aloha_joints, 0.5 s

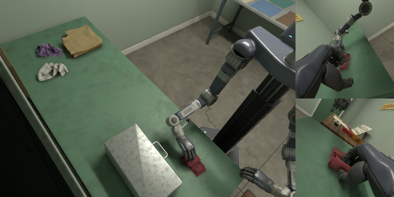R joints -4 25 3 56 64 -84 -97, 478 6 823, 1 47 -88, 1 88 47, 19, tips 16 35 122, 21 67 125, 4 70 124, -12 68 121, -28 69 109. L joints 97 26 -64 89 90 -111 -89, 330 276 923, 10 -46 -88, -18 86 -47, 45, tips 15 -17 124, 21 -77 125, 4 -77 125, -13 -77 121, -28 -79 109. Torso joints 637. Base. Camera 1059 200 2041, -39 -45 -80, -83 55 10
[1.689, 0.448, -1.122, 1.553, 1.578, -1.942, -1.549, 0.47, 0.015, -0.017, 0.124, 0.021, -0.077, 0.125, 0.004, -0.077, 0.125, -0.013, -0.077, 0.121, -0.028, -0.079, 0.109, -0.072, 0.441, 0.050, 0.981, 1.125, -1.472, -1.696, 0.19, 0.016, 0.035, 0.122, 0.021, 0.067, 0.125, 0.004, 0.070, 0.124, -0.012, 0.068, 0.121, -0.028, 0.069, 0.109, 0.637, 0.000, 0.000, 0.000]

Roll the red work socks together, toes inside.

[1.688, 0.449, -1.122, 1.552, 1.578, -1.941, -1.549, 0.47, 0.015, -0.016, 0.124, 0.021, -0.077, 0.125, 0.004, -0.077, 0.125, -0.013, -0.077, 0.121, -0.028, -0.080, 0.109, -0.082, 0.446, 0.048, 0.968, 1.128, -1.457, -1.698, 0.00, 0.016, 0.040, 0.121, 0.021, 0.059, 0.124, 0.005, 0.064, 0.124, -0.012, 0.062, 0.121, -0.027, 0.064, 0.109, 0.637, 0.000, 0.000, 0.000]
